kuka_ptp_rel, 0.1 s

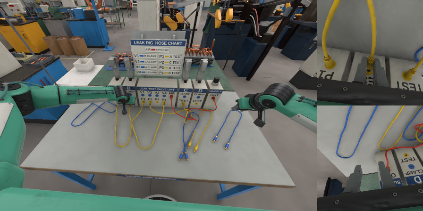R joints 55 72 -55 120 60 -75 46, 579 -382 1014, 51 0 -86, 0 100 0, 35. L joints 87 42 -111 93 56 -52 67, 712 247 878, 50 0 -87, 0 100 0, 14. Torso joints 668. Base. Camera 136 5 1461, 70 5 -71, 7 -100 0

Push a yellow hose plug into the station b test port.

L: PTP_REL {A1 -0.01, A2 -0.05, A3 0.06, A4 -0.46, A5 0.30, A6 0.19, A7 -0.47}
L: GRIP(0.0)
